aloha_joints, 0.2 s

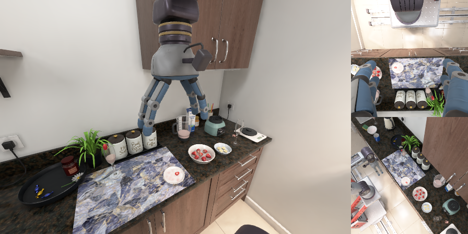R joints -1 -24 112 0 93 -89, 459 4 492, 0 0 -100, 0 100 0, 126, tips 18 -74 147, 18 74 147, -18 74 147, -18 -74 147. Torso joints 514. Base. Camera 233 141 611, 78 -48 -40, -52 -85 0
[-0.020, -0.425, 1.952, 0.000, 1.615, -1.551, 1.00, 0.018, -0.074, 0.147, 0.018, 0.074, 0.147, -0.018, 0.074, 0.147, -0.018, -0.074, 0.147, 0.514, 0.000, 0.000, 0.000]

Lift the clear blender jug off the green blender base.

[-0.023, -0.427, 1.952, 0.000, 1.616, -1.548, 1.00, 0.018, -0.074, 0.147, 0.018, 0.074, 0.147, -0.018, 0.074, 0.147, -0.018, -0.074, 0.147, 0.514, 0.000, -0.038, -0.001]
